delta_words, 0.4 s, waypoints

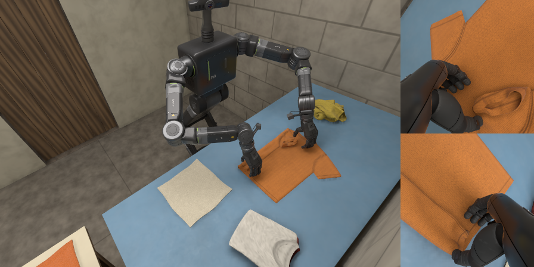R 159 876 669, -26 93 25, 67 36 -65, 58, tips 15 10 124, 21 83 125, 4 83 125, -12 84 121, -28 86 109. L 451 873 810, -15 95 28, -43 -31 85, 58, tips 15 -10 124, 21 -83 126, 4 -83 125, -13 -83 122, -28 -86 109. Base. Camera 1712, -6 69 72, 100 9 0

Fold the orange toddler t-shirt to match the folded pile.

R right 33 up 4 near 42 tipnear 19 tipright 20 open 1t500500500i500500500m500500500r500500500l500500500 L right 37 up 2 near 57 tipnear 23 cw 1 tipright 12 close 1t500500500i500500500m501500500r500500500l500500500 B500500500
